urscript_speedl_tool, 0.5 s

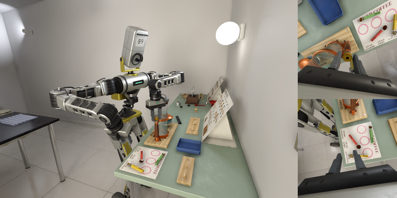R -127 371 632, 20 86 47, 93 -1 -38, 35. L 30 344 831, 1 100 1, -88 1 -47, 35. Base. Camera 1314, -1 26 97, 100 5 0

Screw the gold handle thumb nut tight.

speedl(in_tool([0.000, 0.000, 0.000, 0.00, 0.00, 0.00]), a=5) # right
rq_move(174) # right
speedl(in_tool([0.001, 0.001, 0.000, -0.02, -0.01, -2.18]), a=5) # left
rq_move(174) # left
set_base([0.000, 0.000, 0.000])
